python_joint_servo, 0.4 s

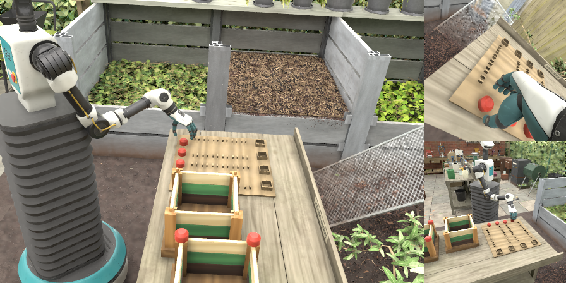R joints 18 -3 87 -27 -77 40, 526 -275 63, 0 0 -100, 77 -64 0, 63, tips 15 8 125, 21 86 125, 4 86 125, -12 87 121, -27 88 109. Torso joints 457. Base. Camera -421 -1589 1045, 55 64 -53, 78 -62 5
arm.servo_j([0.319, -0.055, 1.518, -0.465, -1.337, 0.692])
arm.gripper.move(0.063)
arm.move_thumb(0.015, 0.008, 0.125)
arm.move_index(0.021, 0.086, 0.125)
arm.move_middle(0.004, 0.086, 0.125)
arm.move_ring(-0.012, 0.087, 0.121)
arm.move_little(-0.027, 0.088, 0.109)
torso.move(0.457)
base.move(0.000, 0.000, 0.000)

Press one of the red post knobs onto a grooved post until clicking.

arm.servo_j([0.299, -0.052, 1.433, -0.475, -1.242, 0.741])
arm.gripper.move(0.030)
arm.move_thumb(0.015, 0.025, 0.125)
arm.move_index(0.021, 0.070, 0.125)
arm.move_middle(0.004, 0.066, 0.126)
arm.move_ring(-0.012, 0.066, 0.122)
arm.move_little(-0.027, 0.069, 0.109)
